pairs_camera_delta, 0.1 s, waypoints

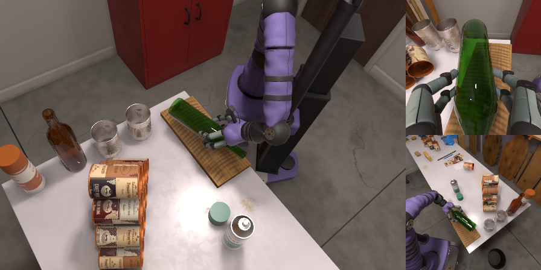R 24 -11 1043, -72 -1 70, 57 -58 58, 61, tips 18 -35 146, 18 42 146, -18 42 146, -18 -35 146. Camera 1000, 10 -51 -85

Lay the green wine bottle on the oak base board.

position x=-2 y=-11 z=+18 rotation rx=-0.8 ry=+4.2 rz=+7.1 grip=-14 thumb thumb_x=+0 thumb_y=+37 thumb_z=-14 index index_x=+0 index_y=-54 index_z=-22 middle middle_x=+0 middle_y=-54 middle_z=-22 ring ring_x=+0 ring_y=+50 ring_z=-23
